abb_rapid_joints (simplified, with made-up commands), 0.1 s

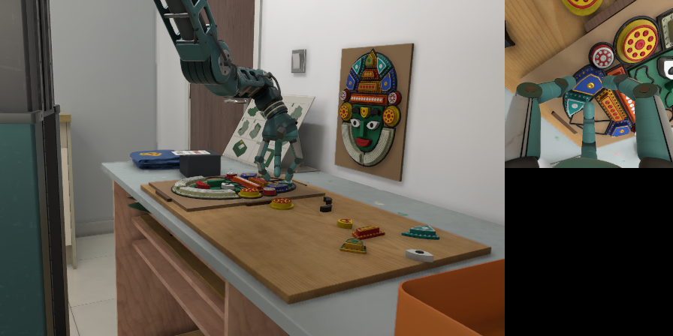R joints -50 33 55 -39 -92 -84, 434 314 69, -1 1 -100, -69 72 1, 44, tips 0 -30 152, 26 15 152, -26 15 152. Torso joints 777. Base. Camera 67 -801 302, 25 95 -18, 97 -25 3
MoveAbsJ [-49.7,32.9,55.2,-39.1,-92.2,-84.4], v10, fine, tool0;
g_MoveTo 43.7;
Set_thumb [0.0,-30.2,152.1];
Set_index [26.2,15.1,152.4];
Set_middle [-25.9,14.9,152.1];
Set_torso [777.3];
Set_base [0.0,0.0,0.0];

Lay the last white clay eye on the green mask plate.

MoveAbsJ [-46.3,27.8,66.5,-39.7,-94.0,-92.4], v500, fine, tool0;
g_MoveTo 38.1;
Set_thumb [0.0,-27.8,152.1];
Set_index [23.5,13.8,152.3];
Set_middle [-23.1,13.6,152.1];
Set_base [-0.1,0.0,0.0];
